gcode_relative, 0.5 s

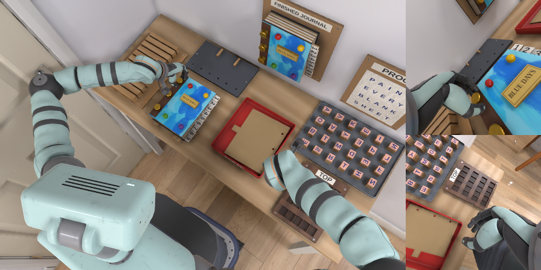R 393 -160 162, 29 64 -71, -28 -65 -71, 20, tips 13 23 104, 20 56 105, 5 56 105. L 547 274 61, -2 -1 -100, -99 14 1, 26, tips 14 -20 104, 20 -58 105, 5 -59 105. Base. Camera 163 -223 1029, 24 29 -92, 54 -83 -12

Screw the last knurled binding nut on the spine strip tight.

T1 G91 G1 X0.7 Y-1.1 Z-0.5 A0.0 B0.0 C0.0 S20.3
T2 G91 G1 X1.2 Y-0.5 Z-0.3 A0.3 B-0.3 C38.8 S19.1
T2 M100 (thumb) -0.7 -3.3 1.0
T2 M100 (index) 0.0 5.6 0.0
T2 M100 (middle) 0.0 0.4 0.1
M100 (base) -0.1 0.1 0.1
